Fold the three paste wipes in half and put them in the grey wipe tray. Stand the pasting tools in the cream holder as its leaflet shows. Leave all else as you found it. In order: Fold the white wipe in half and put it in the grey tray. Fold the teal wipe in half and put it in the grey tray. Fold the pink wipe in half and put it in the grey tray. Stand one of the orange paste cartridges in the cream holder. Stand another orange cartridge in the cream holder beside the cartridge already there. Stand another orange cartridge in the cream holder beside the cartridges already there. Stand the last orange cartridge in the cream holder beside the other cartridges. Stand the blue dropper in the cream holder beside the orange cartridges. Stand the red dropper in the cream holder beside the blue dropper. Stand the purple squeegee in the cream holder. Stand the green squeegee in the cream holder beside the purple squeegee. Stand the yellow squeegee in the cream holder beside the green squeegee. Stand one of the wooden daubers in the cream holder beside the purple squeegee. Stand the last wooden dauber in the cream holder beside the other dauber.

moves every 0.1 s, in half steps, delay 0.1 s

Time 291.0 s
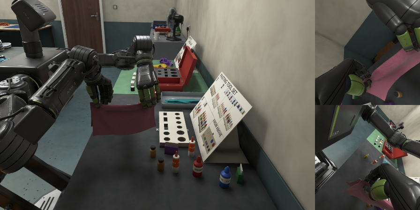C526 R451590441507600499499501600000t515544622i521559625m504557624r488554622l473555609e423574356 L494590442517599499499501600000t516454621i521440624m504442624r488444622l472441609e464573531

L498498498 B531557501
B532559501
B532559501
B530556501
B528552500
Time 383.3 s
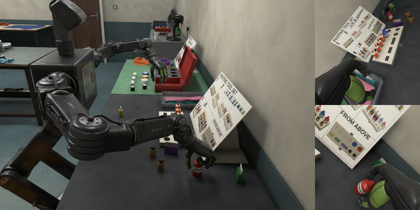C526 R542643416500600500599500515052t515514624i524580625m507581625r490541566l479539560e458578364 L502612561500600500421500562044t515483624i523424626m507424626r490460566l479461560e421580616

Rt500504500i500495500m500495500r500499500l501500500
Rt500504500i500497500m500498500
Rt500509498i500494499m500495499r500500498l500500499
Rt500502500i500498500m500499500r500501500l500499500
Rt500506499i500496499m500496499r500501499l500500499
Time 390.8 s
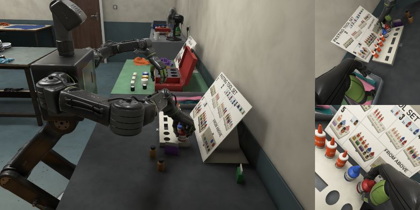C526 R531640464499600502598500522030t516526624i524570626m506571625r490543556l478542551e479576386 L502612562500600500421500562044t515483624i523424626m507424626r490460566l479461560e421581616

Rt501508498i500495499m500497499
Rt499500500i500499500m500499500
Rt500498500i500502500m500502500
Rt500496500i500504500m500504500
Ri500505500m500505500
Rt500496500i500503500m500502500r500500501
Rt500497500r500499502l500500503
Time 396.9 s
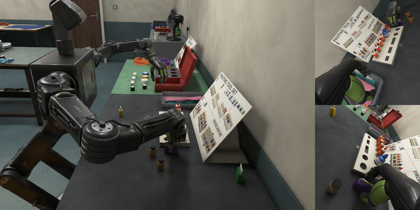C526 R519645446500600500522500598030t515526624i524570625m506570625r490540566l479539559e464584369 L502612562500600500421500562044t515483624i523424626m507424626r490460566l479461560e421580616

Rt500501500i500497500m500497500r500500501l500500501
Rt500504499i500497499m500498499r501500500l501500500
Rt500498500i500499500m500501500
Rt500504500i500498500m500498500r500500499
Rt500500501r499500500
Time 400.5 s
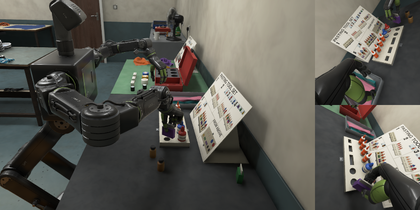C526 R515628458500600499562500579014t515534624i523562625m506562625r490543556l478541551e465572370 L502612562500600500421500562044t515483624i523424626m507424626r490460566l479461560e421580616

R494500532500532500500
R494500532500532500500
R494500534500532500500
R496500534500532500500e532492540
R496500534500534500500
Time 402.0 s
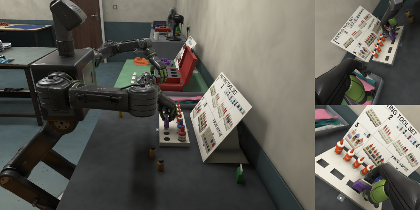C526 R514634489500600499600500505014t515534624i523562625m506562625r490543556l478541551e488574409 L502612562500600500421500562044t515483624i523424626m507424626r490460566l479461560e421580616

R500508512500508500500
hold
hold
hold
R498498500502500498500
R496498500506502498500e500500498
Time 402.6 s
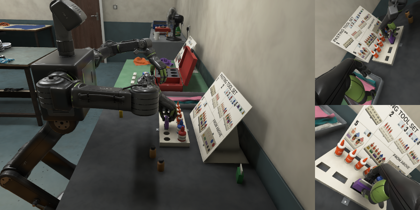C526 R514636492500600500600500500014t515534624i523562625m506562625r490543556l478541551e490576414 L502612562500600500421500562044t515483624i523424626m507424626r490460566l479461560e421580616

R496500498506502500500e500500496
Re500500498
R498502498
R498504498
R498504498
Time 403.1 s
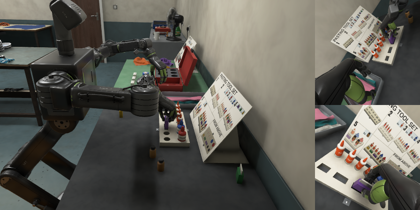C526 R514636492500600503600500499014t515534624i523562625m506562625r490543556l478541551e489577413 L502612562500600500421500562044t515483624i523424626m507424626r490460566l479461560e421580616

R498504498
R498504498
hold
R498502498
R498506498
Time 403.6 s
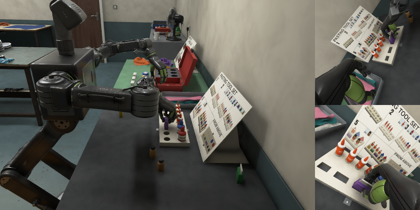C526 R514638492500600503600500499014t515534624i523562625m506562625r490543556l478541551e489577414 L502612562500600500421500562044t515483624i523424626m507424626r490460566l479461560e421580616

R498508498
R498506498
R498506498
R498506498
R498506498
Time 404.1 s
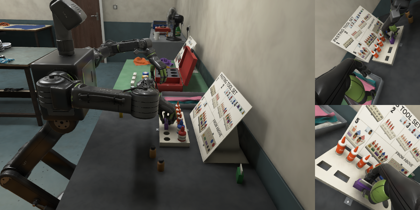C526 R514640492500600503600500499014t515534624i523562625m506562625r490543556l478541551e489579414 L502612562500600500421500562044t515483624i523424626m507424626r490460566l479461560e421580616

R498508500
R498506500
R498504498
hold
hold
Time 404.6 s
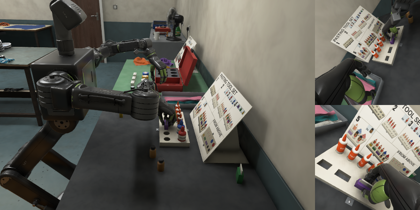C526 R514642492500600503600500499014t515534624i523562625m506562625r490543556l478541551e489580414 L502612562500600500421500562044t515483624i523424626m507424626r490460566l479461560e421580616

R500500498
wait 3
Rt501506498i500496499m500497499
Rt500499500i500499500m500499500
Rt500498500i500502500m500502500
Rt500497500i500504500m500504500
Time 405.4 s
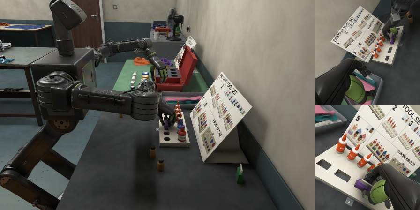C526 R514642492500600503600500499017t515531624i523562625m506563625r490543556l478541551e489580414 L502612562500600500421500562044t515483624i523424626m507424626r490460566l479461560e421580616

hold
Rm500501500
Rt500496500i500503500m500503500r500498504l500500503
Rt500496500i500503500r500499503l500499503
Rt500496500r500498507l501498506
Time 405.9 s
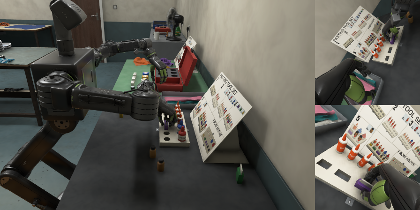C526 R514642492500600503600500499024t515528624i524567625m506567625r490542558l478541552e489580414 L502612562500600500421500562044t515483624i523424626m507424626r490460566l479461560e421580616

Rr500499504l500499503
Rr500500504l500500503
Rr500500502l500500502
Rr500500502
Rr500500502
Rr500500502l501500501
R498486498r500499501
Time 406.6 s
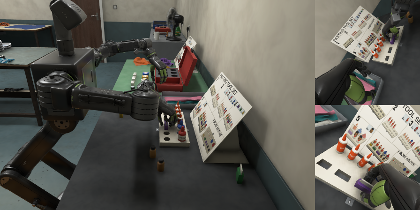C526 R514642492500600503600500499029t515525624i524569625m506568625r490541565l478540558e489580414 L502612562500600500421500562044t515483624i523424626m507424626r490460566l479461560e421580616

R496464498e502474500
R496440494t500499500i500501500m500502500l500499501
R498422488
R500418472t500498500i500502500
R501428448498500500500
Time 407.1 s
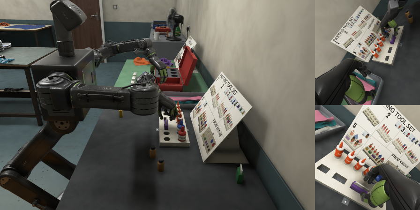C526 R514631491501600503600499499030t515525624i524569625m506570625r490540566l479539560e489574412 L502612562500600500421500562044t515483624i523424626m507424626r490460566l479461560e421581616

R505446430e479468440
R509468424498500500500e475478434
R517482420500502500500m500501500e471492432
R525490414500504500500e465498426
R533490412500504500500
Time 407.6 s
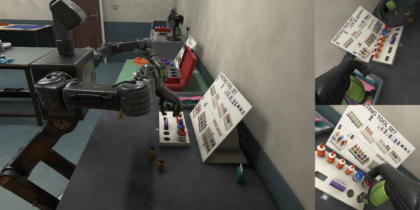C526 R517619474501600501600499498033t515523624i524571625m506570625r490540566l479539560e483567395 L502612562500600500421500562044t515483624i523424626m507424626r490460566l479461560e421580616

R539492408500504500500
R545492404500506500500
R551492403500506500500
R553494407500506500500e464500456
R555496411500506498500
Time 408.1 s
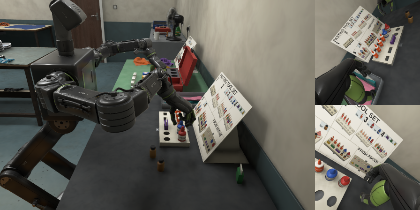C526 R530617446500600501600500493033t515523624i524571625m506571625r490540566l479539560e470568376 L502612562500600500421500562044t515483624i523424626m507424626r490460566l479461560e421580616

R557496417500506498500
R557496423502506498500
R561498429502506498500
R565504431500506500500
R573508435500506500500
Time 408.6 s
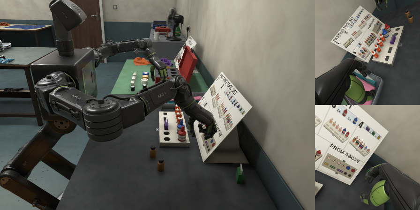C526 R545617427501600502599499488033t515523624i524571625m506571625r490540566l479539560e467570371 L502612562500600500421500562044t515483624i523424626m507424626r490460566l479461560e421580616

R579512439500506498500e522506522
R583516447500506498500e532506534
R584522457500506498500e538512544
R576528471500506498500e541520550
R566534483498506498500e541522556
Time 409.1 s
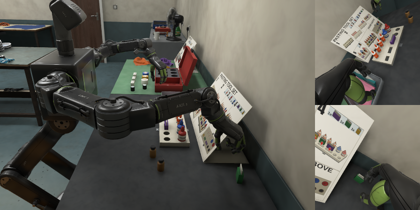C526 R567621412500600502599500483033t515523624i524571625m506571625r490540566l479539560e473572379 L502612561500600500421500562044t515483624i523424626m507424626r490460566l479461560e421580616

R554536491498506496500e539520554
R540536498500506498500
R526524500500504498500
hold
R500500500
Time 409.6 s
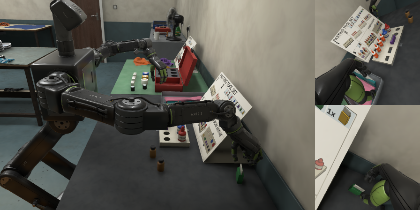C526 R580630409500600501598500478033t515523624i524571625m506571625r490540566l479539560e482577391 L502612562500600500421500562044t515483624i523424626m507424626r490460566l479461560e421580616

hold
R498498500
R498504500
R498514502
R496524500
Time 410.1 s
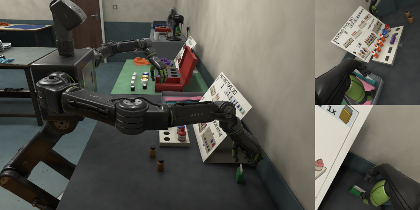C526 R580631410501600501598499478033t515523624i524571625m506571625r490540566l479539560e482578391 L502612562500600500421500562044t515483624i523424626m507424626r490460566l479461560e421580616

R496534500498500500500
R496542500
R498544500
R498538498
R498526500
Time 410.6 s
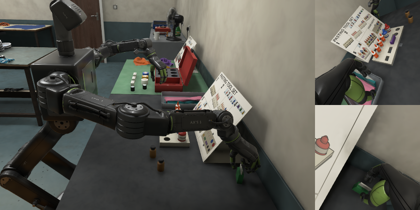C526 R580641410501600500598499478033t515523624i524571625m506571625r490540566l479539560e482583392 L502612562500600500421500562044t515483624i523424626m507424626r490460566l479461560e421580616

R498514500
hold
hold
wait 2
R496498500t500499500
R494498502t500504500i500498500m500499500l500500499
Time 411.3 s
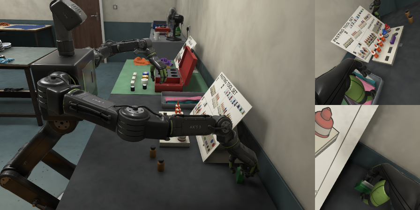C526 R580645410501600500598499478033t515523624i524571625m506571625r490540566l479539560e482585393 L502612562500600500421500562044t515483624i523424626m507424626r490460566l479461560e421580616

Ri500496500m500496500l501500500
Ri500496500
R498498498t500499500i500499500m501500500
Rt501505499i500497499m500498499r500500499l500501499
Rt500501500i500499500m500498500r500500501l500501500
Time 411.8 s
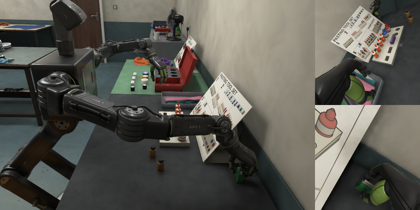C526 R580645410501600500598499478027t515526624i524567625m506569625r490540566l479539560e482585393 L502612562500600500421500562044t515483624i523424626m507424626r490460566l479461560e421580616

Rt500503500i500498500m500498500r500501500
Rt500507498i499496499m500496499r500501498l500500498
Rt500501501i500498501m500498501r499500500l500499500
Rt500500501i500499500m500499500r500499500
Rt501504499i500498499m500498499r500500499l500500499
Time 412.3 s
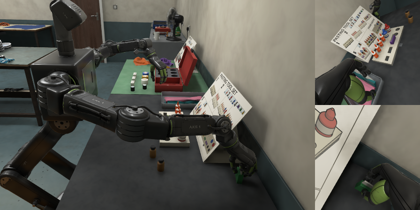C526 R580645410501600500598499478019t515531624i523564626m506565625r490540565l479539559e482585393 L502612562500600500421500562044t515483624i523424626m507424626r490460566l479461560e421580616

Rt500499500i500501500m500499500r500500501l500500501
Ri500501501m500500501
Rt500503500i500498500m500499500r500500501l500500501
Rt501510498i500495499m500497499r500500497l501501498
Rt501514496i499493498m500494498
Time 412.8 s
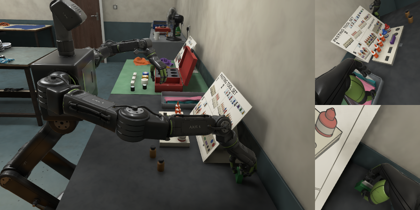C526 R580645410501600500598499478017t515532624i523563625m506564625r490540566l478539560e482585393 L502612562500600500421500562044t515483624i523424626m507424626r490460566l479461560e421580616

Rr500500497l501501497
Ri499493498m500494498r500500497
Rl500500498
Rr500500497l500500498
Rl500500498
Rr500501497l500501498
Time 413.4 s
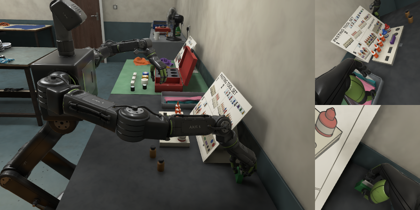C526 R580645410501600500598499478014t515534623i524562625m507563625r490540560l479540555e482585393 L502612562500600500421500562044t515483624i523424626m507424626r490460566l479461560e421580616

hold
Rr500501498l500501498
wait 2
R496474498t501511497r500501499l500501499
R492450496
R484432496e492462478
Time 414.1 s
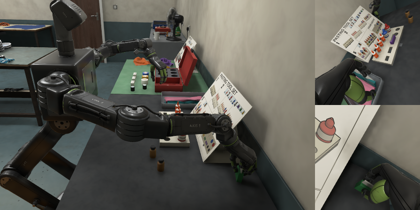C526 R579640410501600500598499478014t515534624i524562625m507563625r490542557l478542551e481582391 L502612562500600500421500562044t515483624i523424626m507424626r490460566l479461560e421580616

R472432498500500502500r499501499
R452434502500498502500
R430446507500496502500
R412452511500494500500
R404460515502494500500e447478439
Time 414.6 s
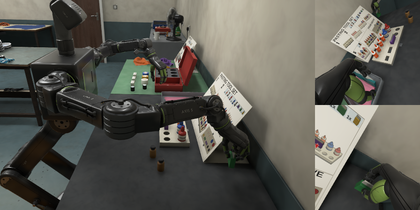C526 R568626411501600500598499480014t515534624i524562625m507563625r489543556l478542551e475575381 L502612562500600500421500562044t515483624i523424626m507424626r490460566l479461560e421579616

R406472521502494502500e451478450
R414482527500494502500e460488462
R420488539500494502500
R424488549500494502500
R425490559500494502500
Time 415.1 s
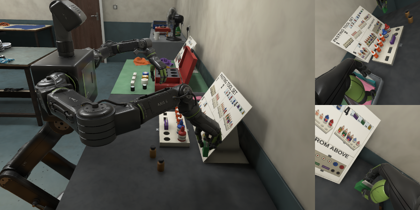C526 R545620419502600500599498485014t515534624i524562625m507563625r489543556l478542551e463571368 L502612561500600500421500562044t515483624i523424626m507424626r490460566l479461560e421581616

R425492567500494502500
R429492577500494502500
R433494583500494502500e524486522
R441494585500494502500
R451494587500494502500
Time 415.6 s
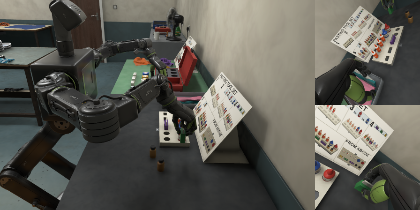C526 R525618440501600500600499491014t515534624i524562625m507563625r489543556l478542551e467568371 L502612562500600500421500562044t515483624i523424626m507424626r490460566l479461560e421580616

R459498584
R469498582500496500500
R475498584500494500500e547488566
R479498586e547490574
R483500588500496500500e545492580
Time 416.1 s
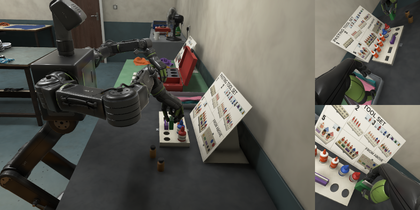C526 R517618464501600500600499495014t515534624i524562625m507563625r489543556l478542551e479566388 L502612562500600500421500562044t515483624i523424626m507424626r490460566l479461560e421580616

R485504592500496498500e543498584
R487504592500496498500e537498588
R489504592502496498500e531502592
R491506590e525506590
R493508588e519506592
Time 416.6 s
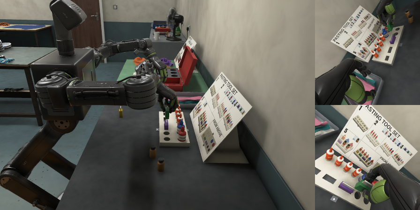C526 R514619490502600500600498498014t515534624i524562625m507563625r489543556l478542551e488566412 L502612562500600500421500562044t515483624i523424626m507424626r490460566l479461560e421580616

R497520588500498500500e513510592
R501530586
R501542566
R502548542
R502548520
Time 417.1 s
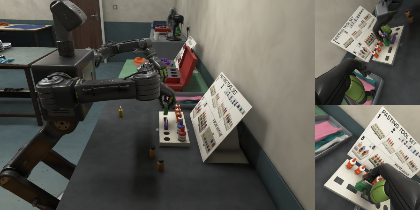C526 R514629510501600500600499499014t515534624i524562625m507563625r489543556l478542551e490572432 L502612562500600500421500562044t515483624i523424626m507424626r490460566l479461560e422581616

R500540506
R498522498
R498506498
hold
hold
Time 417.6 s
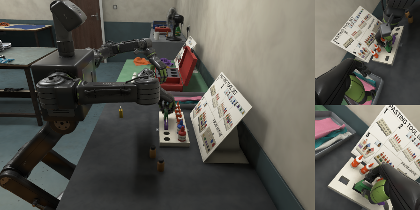C526 R514635511502600500600498499014t515534624i524562625m507563625r489543556l478542551e491576433 L502612562500600500421500562044t515483624i523424626m507424626r490460566l479461560e422581616

R498498498500502498500
R498498498500504498500
R496500500498506496500
R496500500498506498500
R496502500
